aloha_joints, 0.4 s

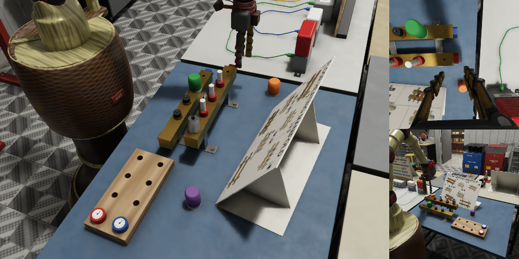R joints -26 20 33 85 0 42 15, 558 256 158, -1 0 -100, -18 98 0, 54. Torso joints 278. Base. Camera 1002 -612 859, -42 54 -73, 84 54 -8
[-0.449, 0.347, 0.578, 1.491, 0.006, 0.733, 0.263, 0.41, 0.278, 0.000, 0.000, 0.000]

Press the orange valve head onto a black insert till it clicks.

[-0.466, 0.588, 0.501, 1.240, 0.010, 0.809, 0.277, 0.41, 0.278, 0.000, 0.000, 0.000]
